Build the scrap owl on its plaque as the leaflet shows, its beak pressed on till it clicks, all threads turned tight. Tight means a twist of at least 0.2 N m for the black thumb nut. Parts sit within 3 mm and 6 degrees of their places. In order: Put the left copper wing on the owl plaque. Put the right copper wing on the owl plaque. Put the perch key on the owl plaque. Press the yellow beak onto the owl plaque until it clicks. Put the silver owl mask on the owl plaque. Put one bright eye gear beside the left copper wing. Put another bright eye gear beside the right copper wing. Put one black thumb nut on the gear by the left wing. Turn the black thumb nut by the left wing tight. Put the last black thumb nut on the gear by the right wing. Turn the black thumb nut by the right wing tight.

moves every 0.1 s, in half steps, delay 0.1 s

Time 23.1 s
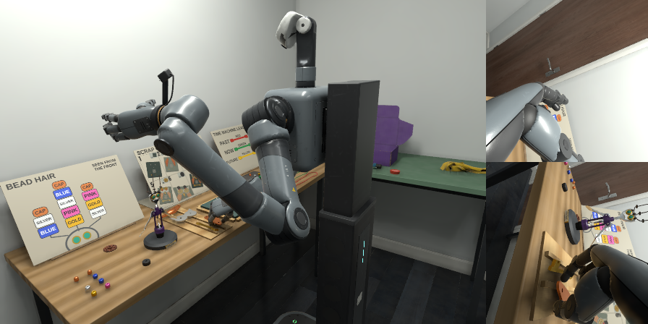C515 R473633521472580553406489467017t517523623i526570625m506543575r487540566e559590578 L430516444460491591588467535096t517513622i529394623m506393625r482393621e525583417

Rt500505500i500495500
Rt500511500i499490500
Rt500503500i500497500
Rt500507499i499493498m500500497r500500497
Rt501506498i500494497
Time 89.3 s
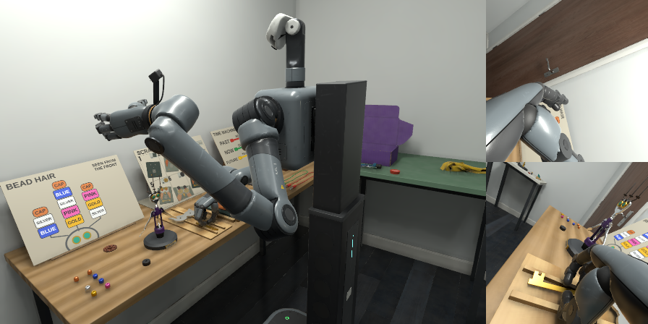C515 R460636520487597480423478440000t517534607i525556609m506544575r487540567e558588594 L424516448459491591587467536096t517513622i529394623m506393625r482393621e519584422

Rt500504500i500495500
hold
Rt500504500
Rt500504500
Rt500504500
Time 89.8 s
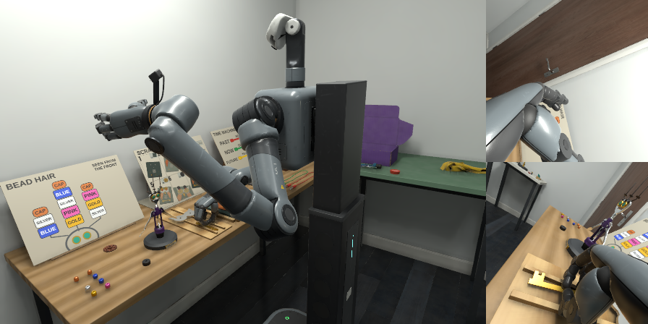C515 R460636520488597480423478440000t517537608i524551609m506544575r487540567e558588594 L424516448459491591587467536096t517513622i529394624m506393625r482393621e519584422

Rt500504500
R500498500t500501500i500502500
R500494500501500498500t500495500i501507500
R496492499512500492500t500492499i501510499
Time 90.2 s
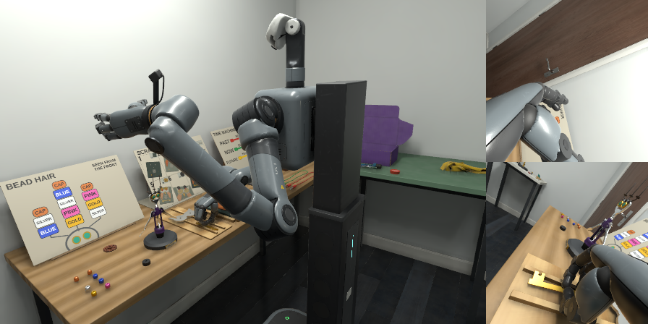C515 R461635520488597480423478440000t517540608i524552610m506544575r487540567e558588594 L424516448459491591587467536096t517513622i529394624m506393625r482393621e519584422

R493492498521500487500t500492499
R491496498526500484500
R494496500525500486500
R496498501516500491500
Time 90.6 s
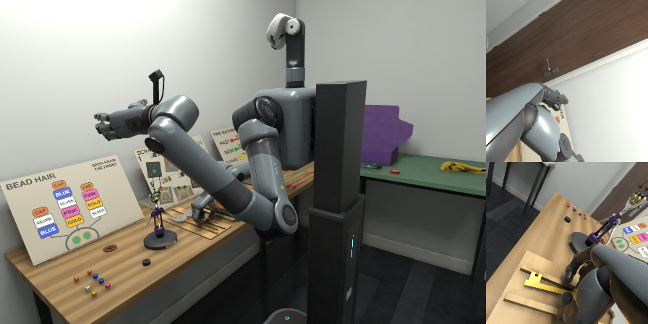C515 R459634520498600496422495438004t517532607i525561609m506544575r487540567e551586593 L424516447459491591587466536096t517513622i529394624m506393625r482393621e519584422

R500502500
R500504500
hold
R500500500
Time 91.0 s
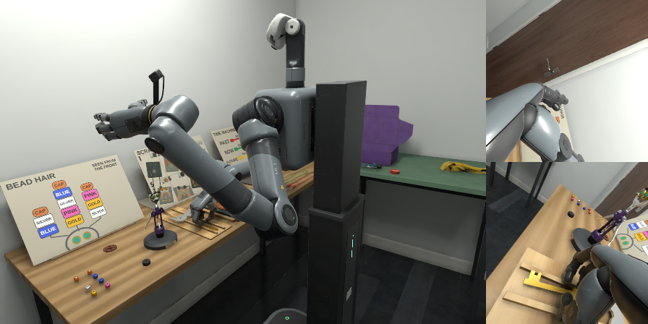C515 R459635520500600500422500438005t517531607i525562609m506544575r487540567e548585592 L424516448459491591587467536096t517513622i529394624m506393625r482393621e519584422

hold
hold
R502502501
R502504501500498500500
hold
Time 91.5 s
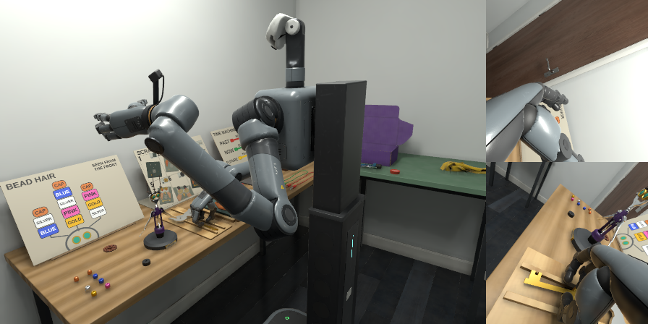C515 R459635520500600500422500438005t517531607i525562609m506544575r487540567e548585592 L424516448459491591587467536096t517513622i529394624m506393625r482393621e519584422

R500504500
hold
hold
R500502500
hold
